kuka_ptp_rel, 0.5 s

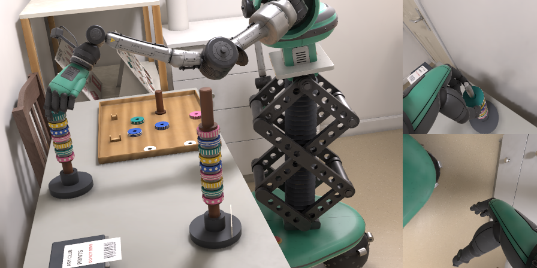R joints 37 68 -121 98 -158 35 -73, 7 -357 518, -69 16 -70, 60 -42 -68, 96, tips 15 -12 123, 21 106 124, 4 106 125, -13 107 122, -28 104 102. L joints 67 41 -22 56 18 -76 68, 683 536 988, 35 -12 -93, -33 -94 0, 26, tips 15 -17 124, 15 -72 125, 6 -45 65, -10 -42 57, -22 -41 52. Torso joints 241. Base. Camera 242 1763 1460, 5 -91 -41, -100 -2 -7

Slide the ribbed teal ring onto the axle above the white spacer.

L: PTP_REL {A1 -0.01, A2 0.02, A3 0.00, A4 0.07, A5 0.01, A6 -0.04, A7 0.02}
L: GRIP(46.7)
L: SET_thumb({thumb_x -0.3, thumb_y 24.4, thumb_z 2.1})
L: SET_index({index_x -1.1, index_y -30.3, index_z 2.1})
L: SET_middle({middle_x 0.0, middle_y 0.5, middle_z 5.1})
L: SET_ring({ring_x 0.1, ring_y 0.7, ring_z 3.1})
L: SET_little({little_x 0.2, little_y 0.5, little_z 1.1})
